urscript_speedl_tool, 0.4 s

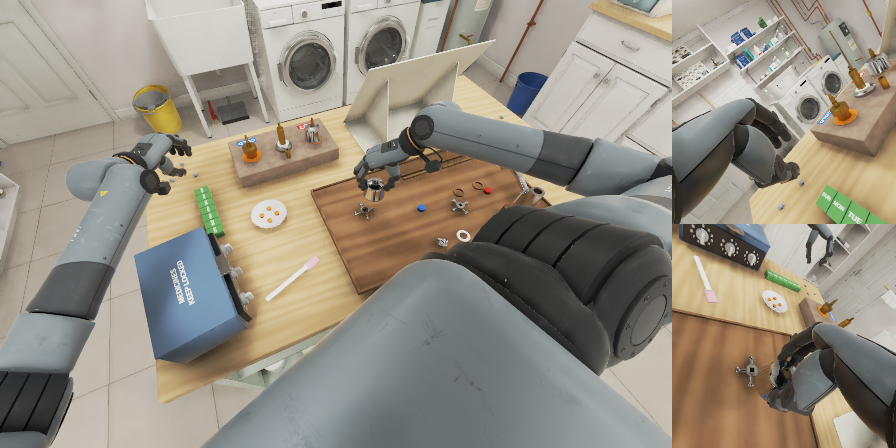R 104 533 473, -1 100 -1, -98 0 18, 43, tips 16 17 123, 26 77 125, 6 77 124, -13 42 57. L -388 486 510, 4 89 46, -8 46 -88, 32, tips 17 -23 124, 26 -71 125, 6 -71 124, -15 -71 121. Base. Head -40 57. Camera 634, 0 83 55, 100 0 0

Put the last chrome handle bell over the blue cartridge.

speedl(in_tool([-0.051, 0.216, -0.052, 0.01, 0.00, 0.21]), a=5) # right
rq_move(178) # right
set_thumb([0.000, 0.000, 0.000]) # right
set_index([0.000, 0.000, 0.000]) # right
set_middle([0.000, 0.000, 0.000]) # right
set_ring([0.000, 0.000, 0.000]) # right
speedl(in_tool([0.000, 0.000, 0.000, 0.00, 0.00, 0.00]), a=5) # left
rq_move(171) # left
set_thumb([0.000, 0.000, 0.000]) # left
set_index([0.000, 0.000, 0.000]) # left
set_middle([0.000, 0.000, 0.000]) # left
set_ring([0.000, 0.000, 0.000]) # left
set_base([0.000, 0.000, 0.000])
set_head([0.00, 0.00])
